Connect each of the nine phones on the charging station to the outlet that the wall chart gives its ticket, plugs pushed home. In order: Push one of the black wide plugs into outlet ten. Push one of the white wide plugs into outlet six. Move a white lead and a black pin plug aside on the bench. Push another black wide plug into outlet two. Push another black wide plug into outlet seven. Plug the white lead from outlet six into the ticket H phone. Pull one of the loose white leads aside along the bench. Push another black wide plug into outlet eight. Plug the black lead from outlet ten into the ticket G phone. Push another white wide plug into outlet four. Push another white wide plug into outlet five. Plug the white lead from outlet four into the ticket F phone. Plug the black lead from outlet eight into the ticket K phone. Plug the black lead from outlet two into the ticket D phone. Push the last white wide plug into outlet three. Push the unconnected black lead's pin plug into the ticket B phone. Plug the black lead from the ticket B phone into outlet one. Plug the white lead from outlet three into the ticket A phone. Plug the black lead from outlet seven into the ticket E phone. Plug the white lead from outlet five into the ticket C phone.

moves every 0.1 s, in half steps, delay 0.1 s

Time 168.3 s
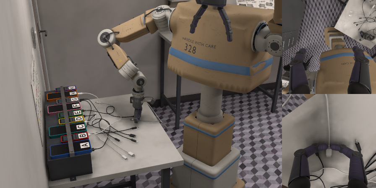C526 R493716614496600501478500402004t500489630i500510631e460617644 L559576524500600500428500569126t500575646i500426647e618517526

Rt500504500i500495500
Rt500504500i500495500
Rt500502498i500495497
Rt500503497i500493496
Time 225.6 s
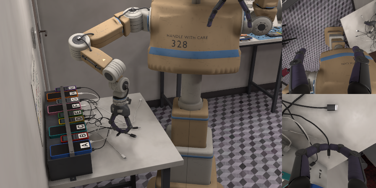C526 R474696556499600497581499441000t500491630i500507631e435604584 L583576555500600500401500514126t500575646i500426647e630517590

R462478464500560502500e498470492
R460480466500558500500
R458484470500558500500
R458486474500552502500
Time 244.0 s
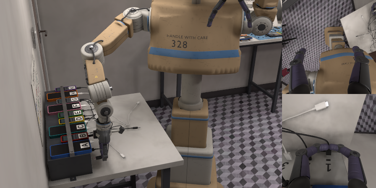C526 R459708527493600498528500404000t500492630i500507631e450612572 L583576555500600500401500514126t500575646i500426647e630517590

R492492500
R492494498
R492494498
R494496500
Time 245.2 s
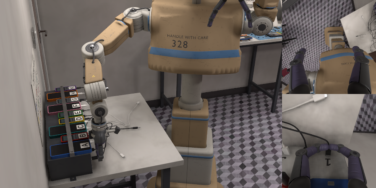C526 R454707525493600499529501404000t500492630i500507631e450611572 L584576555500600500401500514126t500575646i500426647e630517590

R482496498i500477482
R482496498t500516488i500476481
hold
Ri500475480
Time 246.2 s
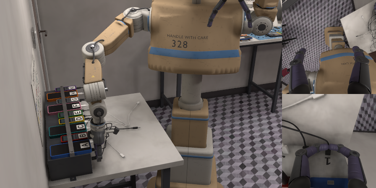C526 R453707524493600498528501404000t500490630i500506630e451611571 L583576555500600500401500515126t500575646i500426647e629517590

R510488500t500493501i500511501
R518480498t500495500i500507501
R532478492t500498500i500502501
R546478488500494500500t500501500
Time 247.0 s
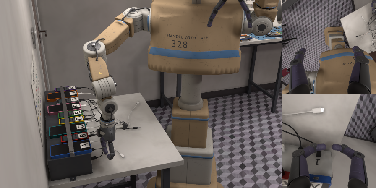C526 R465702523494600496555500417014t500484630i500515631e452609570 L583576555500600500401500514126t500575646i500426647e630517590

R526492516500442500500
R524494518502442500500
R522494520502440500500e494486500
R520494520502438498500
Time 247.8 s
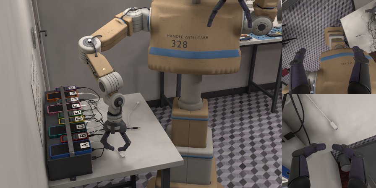C526 R473701531499600495600500492014t500484630i500515631e446605573 L583576555500600500401500514126t500575646i500426647e630517590

R512498526502440500500
R512498526500442500500
R510498528500442500500
R508498526502442500500e496488500
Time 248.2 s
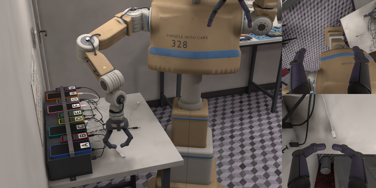C526 R475701536502600495594500535014t500484630i500515631e444603574 L583576555500600500401500514126t500575646i500426647e630517590

R508498524502454500500e498488498
R508498520500470500500
R506498514500484500500
hold
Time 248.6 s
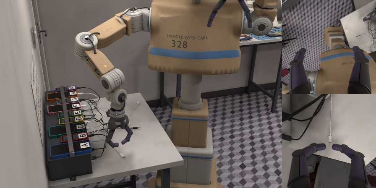C526 R476702540503600496581500558014t500484630i500515631e443602575 L583576555500600500401500514126t500575646i500426647e630517590

hold
hold
R498522510502498500500
R496546516
R496552514500498502500
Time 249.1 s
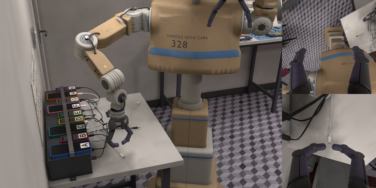C526 R475706541503600498581499559014t500484630i500515631e444605575 L583576555500600500401500514126t500575646i500426647e630517590

R498548510
R502536506
R502520502
R502508500
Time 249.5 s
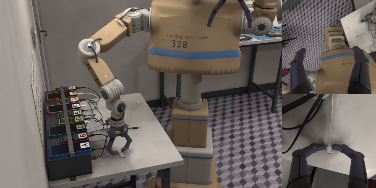C526 R475715543502600498580500559014t500484630i500515631e446610575 L583576555500600500401500514126t500575646i500426647e630517590

hold
R502498502
Rt500505500i500495500
hold
Ri500495500
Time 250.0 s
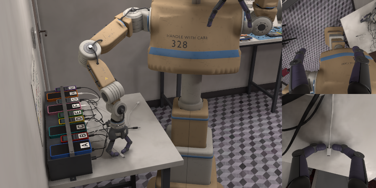C526 R475716543502600498580500559010t500487630i500513631e446610575 L583576555500600500401500514126t500575646i500426647e630517590

Rt500504500i500495500
Ri500495500
Rt500504500i500495500
Rt500504500i500499500
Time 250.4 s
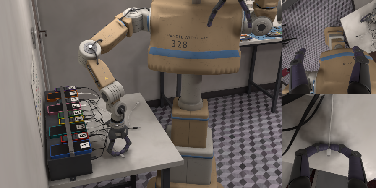C526 R475716543502600498580500559000t500491630i500508631e446610575 L583576555500600500401500514126t500575646i500426647e630517590

Rt500503497i500494496
Rt500503497i500493496
hold
Rt500503498
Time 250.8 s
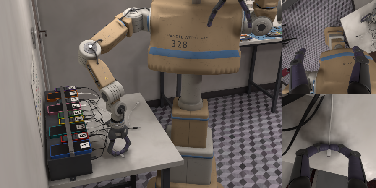C526 R475716542502600498580500559000t500492630i500507631e446610575 L583576555500600500401500514126t500575646i500426647e630517590

Rt500504498i500493496
Ri500492495
R502494502t500505497i500491495
R502478504500506500500i500490495
R500462504500514500500t500506496i500490494
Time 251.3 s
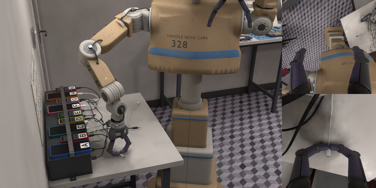C526 R475715543502600498581500559000t500492630i500507631e445609575 L583576555500600500401500514126t500575646i500426647e630517590

R502458496500532500500t500507496i500489493
R506464490500548500500i500488492
R506468486500554500500t500508495
R504470484500554500500i500487492
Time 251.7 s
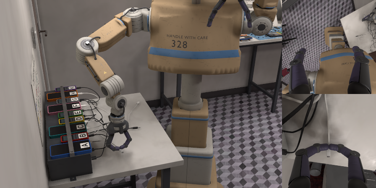C526 R475708541501600497594500535000t500492630i500507631e444607576 L583576555500600500401500514126t500575646i500426647e630517590

R502470482500556500500i500486491e510486486
R502470482502556500500t500509494i500485490e510488488
R502470480500556500500t500510494e510496490
R498472482500554500500t500510493i500484489e508498492
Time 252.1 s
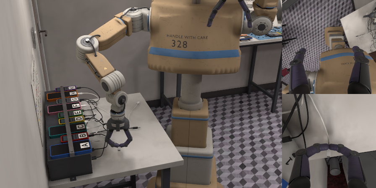C526 R475702537500600497600500493000t500492630i500506631e445605574 L583576555500600500401500514126t500575646i500426647e630517590

R494472482500554500500t500511493i500483488e508492490
R492474482500556500500t500511492i500482487
R488476482500554502500t500512492
R486476482500554502500i500481486
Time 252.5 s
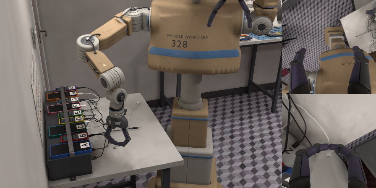C526 R473697532499600497588500453000t500492630i500507631e446603573 L583576555500600500401500514126t500575646i500426647e630517590

R482480484500556500500
R478484486500556500500t500509494i500485490e504490494
R474484486500556500500t500508495i500487492e504484492
R474486488500554500500t500510494i500484490e504490494
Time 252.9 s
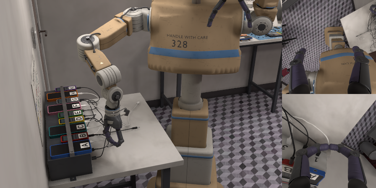C526 R469693529498600498562500421000t500492630i500507631e446601572 L583576555500600500401500514126t500575646i500426647e630517590

R474488490500552502500t500508495i500487492e504498498
R476492492500544502500i500487491e504498498
R476492494500526502500e502496500
R476492496500512500500
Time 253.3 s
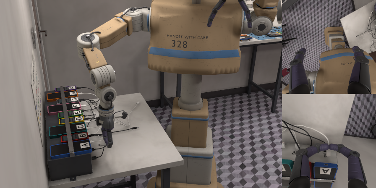C526 R463692526497600499531500405000t500492630i500507631e446601571 L583576555500600500401500514126t500575646i500426647e630517590

R486494500
hold
hold
hold
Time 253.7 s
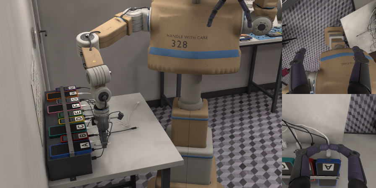C526 R460691525497600499528500404000t500492630i500507631e446600572 L583576555500600500401500514126t500575646i500426647e630517590

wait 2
R498498500
R494498498
R492498498
R492496498
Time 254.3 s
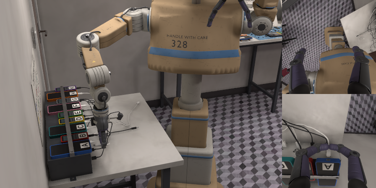C526 R459691525497600499528500404000t500492630i500507631e446600572 L583576555500600500401500514126t500575646i500426647e630517590

R492496500
R494496500
R494494500
R494492500
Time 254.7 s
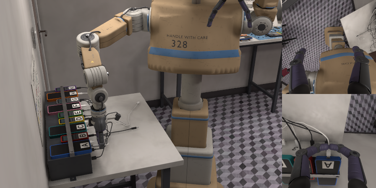C526 R457691524497600499528500404000t500492630i500507631e446600572 L583576555500600500401500514126t500575646i500426647e630517590

R494490500t500510494i500485490
R490490498t500511492i500482487
R486490498t500513491i500480485
R484492498t500515489i500478482
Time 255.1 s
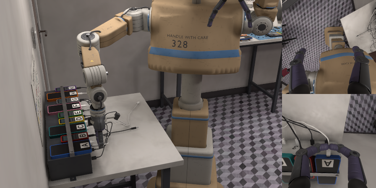C526 R456690524498600500528500404000t500492631i500507632e446600571 L584576555500600500401500514126t500575646i500426647e630517590

R482494496t500516488i500475480
R482494498t500517486i500474478
R488494498498500502500
hold
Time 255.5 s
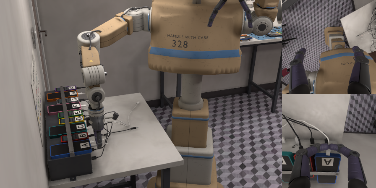C526 R455690524498600500528500404000t500492631i500507632e446600571 L584576555500600500401500514126t500575646i500426647e630517590

hold
R496496500t500517487i500475479
R502496502t500510492i500484487
R504496502t500499498i500499496
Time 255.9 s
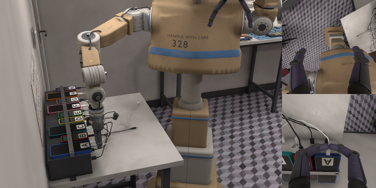C526 R455690524497600499528500404000t500492631i500507632e446600572 L584576555500600500401500514126t500575646i500426647e630517590

R506494502t500493499i500508499
R510476502t500492499i500510499
R514458506500494500500t500492501i500510501e496468498
R514450520500476500500t500497501i500504501e484454506
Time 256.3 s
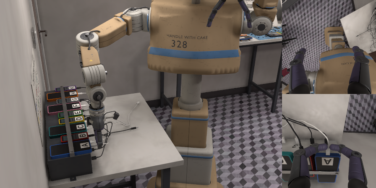C526 R456687523497600499529500404011t500485630i500513630e445596572 L583576555500600500401500514126t500575646i500426647e630517590

R512452534500458500500
R510468552500444500500t500501500
R508486564500438500500
R508500564502436500500
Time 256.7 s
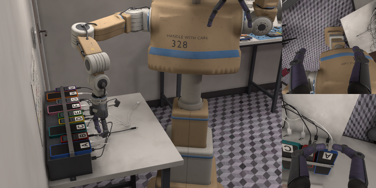C526 R458680532497600497559499419015t500484630i500515631e437591579 L583576555500600500401500514126t500575646i500426647e630517590

R510506558502436500500
R514510556502434500500
R514512554500436500500
R514512552500436500500e484500524
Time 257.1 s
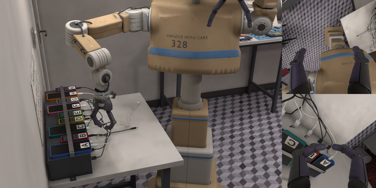C526 R460682544498600496590500457014t500484630i500515631e431592586 L583576555500600500401500514126t500575646i500426647e630517590

R516512550502436500500e488496518
R518512548500436500500
R518512546500436500500
R518510544500436500500
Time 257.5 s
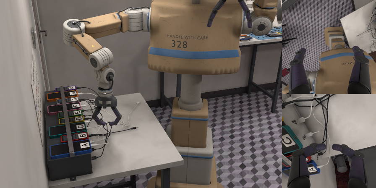C526 R463685555500600496600500503014t500484630i500515631e429592591 L583576555500600500401500514126t500575646i500426647e630517590

R520510546500436500500
R522512546500436500500
R524512542500436500500
R524512544502434500500
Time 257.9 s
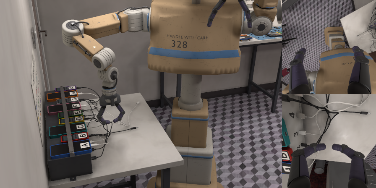C526 R467688564502600496587500550014t500484630i500515631e427594594 L583576555500600500401500514126t500575646i500426647e630517590

R524512544502436500500
R526512544500436498500e500504502
R528512544500436498500e502506498
R530512546500436500500
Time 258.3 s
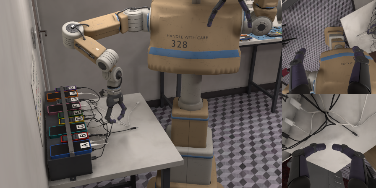C526 R472692573504600498554500584014t500484630i500515631e427596594 L583576555500600500401500514126t500575646i500426647e630517590

R532514548500436500500
R534514548500436500500
R536516548500436500500
R538518550500440500500
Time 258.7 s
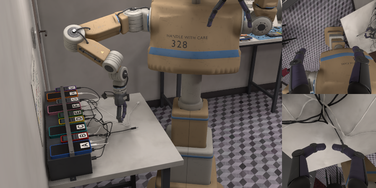C526 R478695584504600500507500600014t500484630i500515631e430601591 L583576555500600500401500514126t500575646i500426647e630517590

R538520546500446500500
R532522536500458500500
R522522524500472500500
R510512512500486500500
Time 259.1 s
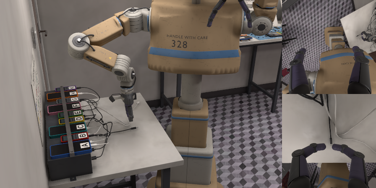C526 R485701592504600502471499596014t500484630i500515631e434608587 L583576555500600500401500514126t500575646i500426647e629517590

R504502504
hold
hold
R500510502500514500500
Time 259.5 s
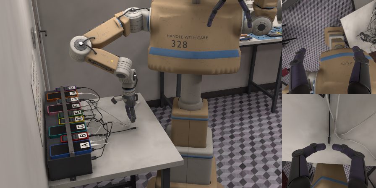C526 R486702593504600502467499595014t500484630i500515631e435609587 L583576555500600500401500514126t500575646i500426647e629517590

R496526502502526500500
R494534502502532500500e498512514
R496536502500532502500
R498536502500526502500
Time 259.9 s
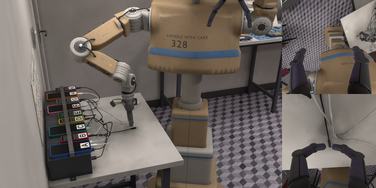C526 R484709593504600502489498599014t500484630i500515631e434612589 L583576555500600500401500514126t500575646i500426647e630517590

R500532502500518500500
R502526502500510500500
R502516502
R502506502
